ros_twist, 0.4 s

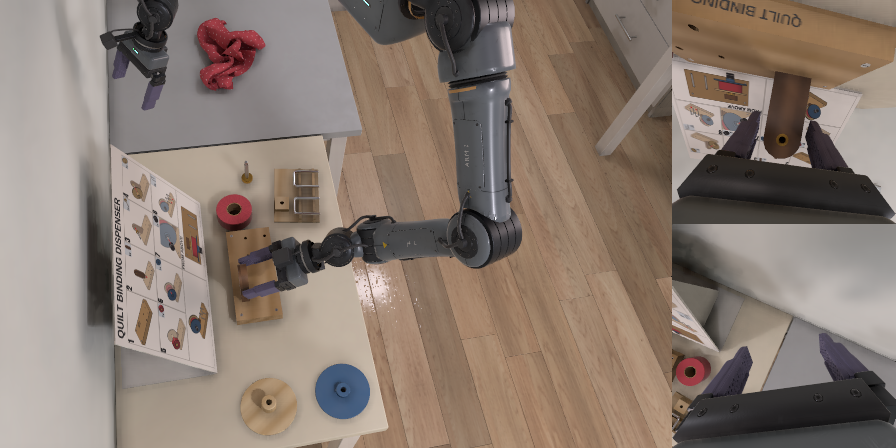R 428 -261 232, 42 -2 -91, 19 -98 11, 94. L 414 207 98, 84 -35 -42, 38 92 -1, 64. Base. Camera 651 707 1299, -34 -37 -87, -83 55 9

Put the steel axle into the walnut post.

right_twist: {linear: {x: 0.000, y: 0.000, z: 0.000}, angular: {x: 0.00, y: 0.00, z: 0.00}}
right_gripper: {position: 0.094}
left_twist: {linear: {x: -0.082, y: -0.017, z: 0.058}, angular: {x: -0.23, y: 0.41, z: 0.20}}
left_gripper: {position: 0.064}
cmd_vel: {linear: {x: 0.000, y: 0.000}, angular: {z: 0.000}}
